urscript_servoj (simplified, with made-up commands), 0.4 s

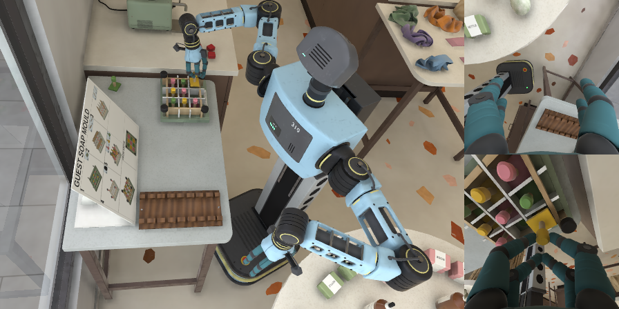R joints 83 135 -92 122 -79 95 -49, 148 -497 980, -16 23 -96, -81 -58 0, 14, tips 18 -13 130, 19 17 131, -19 6 130, -19 -5 130. L joints 97 84 -85 133 -82 98 46, 344 296 1050, 0 0 -100, 100 -5 0, 112, tips 19 66 131, 19 -66 131, -19 -66 131, -19 66 131. Torso joints 725. Base. Camera 746 455 2031, -40 -42 -81, -85 50 16
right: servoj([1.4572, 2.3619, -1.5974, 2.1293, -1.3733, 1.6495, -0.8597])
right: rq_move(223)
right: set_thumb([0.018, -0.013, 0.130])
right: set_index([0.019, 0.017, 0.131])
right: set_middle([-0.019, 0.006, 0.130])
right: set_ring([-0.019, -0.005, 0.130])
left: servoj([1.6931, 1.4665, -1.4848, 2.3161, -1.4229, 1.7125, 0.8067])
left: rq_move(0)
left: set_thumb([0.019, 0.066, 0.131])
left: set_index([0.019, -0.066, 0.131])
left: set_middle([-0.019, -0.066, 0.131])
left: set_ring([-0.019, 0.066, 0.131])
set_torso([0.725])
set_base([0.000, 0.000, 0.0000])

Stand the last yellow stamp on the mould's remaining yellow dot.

right: servoj([1.4420, 2.3524, -1.5936, 2.1583, -1.4077, 1.6354, -0.7988])
right: rq_move(255)
right: set_thumb([0.018, -0.001, 0.125])
right: set_index([0.019, -0.002, 0.122])
right: set_middle([-0.019, -0.011, 0.121])
right: set_ring([-0.019, 0.011, 0.121])
set_base([0.000, 0.000, 0.0006])
